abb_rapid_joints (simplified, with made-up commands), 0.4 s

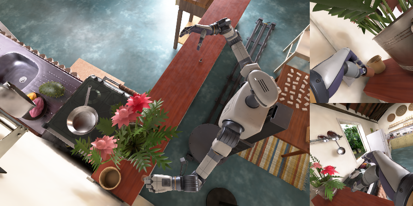R joints 89 47 -39 111 -99 53 -99, 503 -74 346, 13 94 -33, 92 1 39, 96, tips 15 -12 123, 21 106 124, 4 106 125, -13 107 122, -28 104 102. L joints 3 48 73 123 49 -83 -2, 344 650 145, 62 38 -69, -60 -34 -73, 0, tips 16 -36 125, 17 -50 125, 6 -45 63, -10 -43 56, -22 -42 51. Torso joints 696. Base. Camera 293 646 1133, 21 -35 -91, -85 -52 0
T_ROB_R: MoveAbsJ [89.0,47.0,-38.7,111.5,-99.1,52.6,-99.1], v10, fine, tool0;
T_ROB_R: g_MoveTo 96.0;
T_ROB_R: Set_thumb [14.9,-12.0,123.1];
T_ROB_R: Set_index [21.1,105.6,124.2];
T_ROB_R: Set_middle [3.9,106.3,125.3];
T_ROB_R: Set_ring [-12.5,106.7,121.6];
T_ROB_R: Set_little [-28.1,104.4,102.2];
T_ROB_L: MoveAbsJ [2.9,48.1,72.8,122.7,48.6,-82.5,-1.9], v10, fine, tool0;
T_ROB_L: g_MoveTo 0.0;
T_ROB_L: Set_thumb [15.6,-35.6,124.9];
T_ROB_L: Set_index [17.0,-49.7,125.1];
T_ROB_L: Set_middle [6.2,-45.1,62.8];
T_ROB_L: Set_ring [-10.3,-43.1,56.2];
T_ROB_L: Set_little [-22.1,-41.6,51.0];
Set_torso [696.1];
Set_base [0.0,0.0,0.0];

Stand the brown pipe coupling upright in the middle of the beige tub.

T_ROB_R: MoveAbsJ [88.9,47.1,-38.7,111.4,-99.0,52.6,-99.2], v10, fine, tool0;
T_ROB_L: MoveAbsJ [6.5,55.9,63.5,101.3,55.4,-69.9,-12.9], v300, fine, tool0;
T_ROB_L: Set_thumb [18.4,-53.6,118.3];
T_ROB_L: Set_index [19.0,-36.4,119.8];
T_ROB_L: Set_ring [-10.6,-42.6,55.8];
T_ROB_L: Set_little [-21.9,-41.6,51.6];
